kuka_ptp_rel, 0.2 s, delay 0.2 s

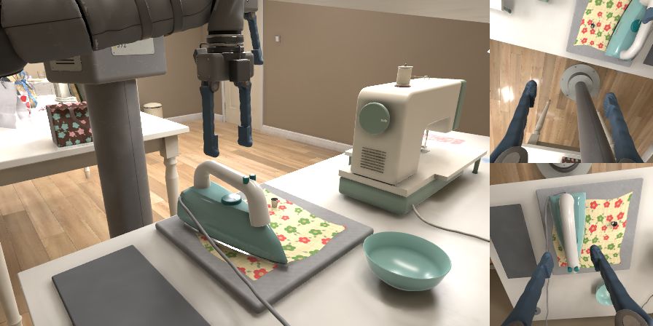R joints 69 49 -66 108 124 -127 123, 503 -250 214, 1 0 -100, 40 92 0, 70. L joints 113 22 -97 111 -100 101 -149, 415 19 349, 0 0 -100, -40 -92 0, 124. Camera 754 -794 386, -35 87 -34, 93 37 -1

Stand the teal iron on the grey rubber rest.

R: PTP_REL {A1 -3.99, A2 -0.46, A3 1.02, A4 -0.58, A5 -4.24, A6 2.18, A7 -0.93}
R: GRIP(62.7)
